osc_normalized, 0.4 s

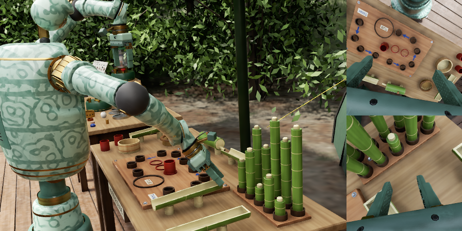R 415 -509 114, 48 -37 -80, -62 -79 -1, 46. L 347 -17 480, 0 0 -100, 0 100 0, 110. Base. Camera -402 -1567 660, 51 83 -23, 84 -54 -8

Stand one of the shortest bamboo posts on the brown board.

[0.271, -0.312, -0.146, -0.099, -0.188, 0.563, 0.17, 0.000, 0.000, 0.000, 0.000, 0.000, 0.000, -1.00, 0.000, 0.000, 0.000]
